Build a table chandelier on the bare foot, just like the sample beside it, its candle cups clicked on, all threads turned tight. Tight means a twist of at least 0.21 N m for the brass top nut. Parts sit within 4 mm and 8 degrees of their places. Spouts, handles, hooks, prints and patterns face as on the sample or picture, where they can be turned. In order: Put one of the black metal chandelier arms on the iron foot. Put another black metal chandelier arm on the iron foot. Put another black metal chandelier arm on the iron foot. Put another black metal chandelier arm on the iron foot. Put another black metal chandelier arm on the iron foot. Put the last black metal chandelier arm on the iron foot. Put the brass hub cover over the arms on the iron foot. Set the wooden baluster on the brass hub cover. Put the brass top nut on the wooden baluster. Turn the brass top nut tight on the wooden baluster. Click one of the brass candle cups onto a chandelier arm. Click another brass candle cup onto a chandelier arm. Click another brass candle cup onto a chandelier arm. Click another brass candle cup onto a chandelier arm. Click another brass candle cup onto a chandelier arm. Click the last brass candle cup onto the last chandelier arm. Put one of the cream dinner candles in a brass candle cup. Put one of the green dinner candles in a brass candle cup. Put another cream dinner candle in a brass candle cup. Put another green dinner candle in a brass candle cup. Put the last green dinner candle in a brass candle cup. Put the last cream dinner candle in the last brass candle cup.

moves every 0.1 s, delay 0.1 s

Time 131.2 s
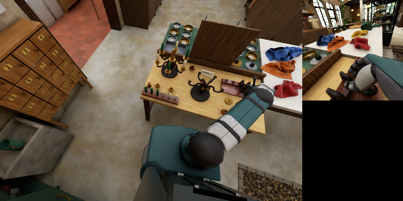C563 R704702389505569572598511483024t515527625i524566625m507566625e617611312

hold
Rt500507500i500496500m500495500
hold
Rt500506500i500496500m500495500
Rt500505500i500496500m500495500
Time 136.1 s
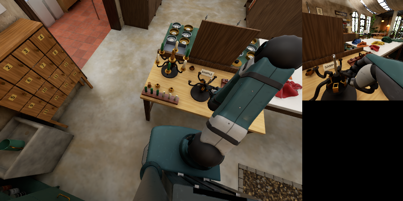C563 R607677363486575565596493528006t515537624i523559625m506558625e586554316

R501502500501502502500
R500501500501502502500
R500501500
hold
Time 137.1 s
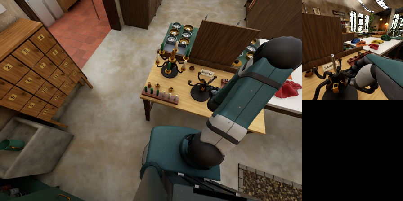C563 R607678363486573567596495526006t515537624i523559625m506558625e587555317

R500503500
R500502500
hold
hold
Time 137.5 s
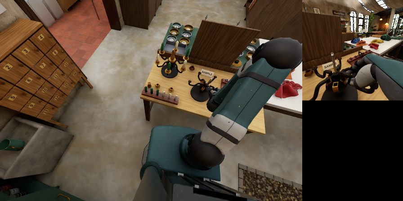C563 R607680363486573567596495526006t515537624i523559625m506558625e587557318

hold
hold
R500505500
R500510500
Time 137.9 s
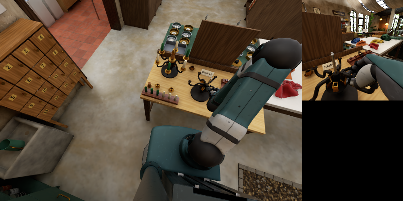C563 R607680363486573567596495526006t515537624i523559625m506558625e588557318

R500512500
R500510500
R500506499
hold
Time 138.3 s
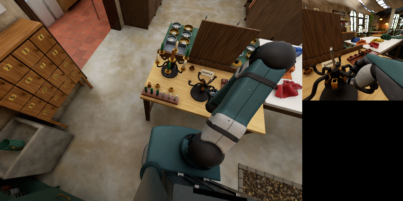C563 R607684363486573567596495526006t515537624i523559625m506558625e589562320

hold
R500500500
Rt500513496i499494498m500493497
Rt500504499i500498499m500498499
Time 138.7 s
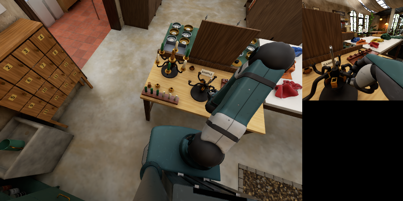C563 R607685363486573567596495526006t514537624i523559625m506558625e589562320

Rt500499500i500501500m500501500
Rt500497500i500503500m500503500
Rt500495500i500505500m500505500
Rt501493500i500506500m500505500
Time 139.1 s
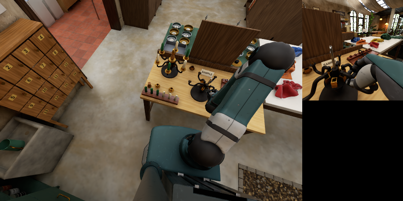C563 R607685363486573567596495526013t514534624i524562625m506562625e589562320

Rt501495500i500503500
hold
hold
R500501500497500501500
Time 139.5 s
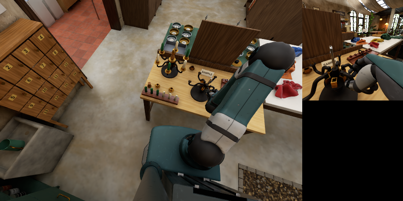C563 R607685363486573566596495526021t515529624i524565625m506565625e589562320

R501502499494500503500
R502503498489499505500
R503504497484498507500
R504505497480497509500
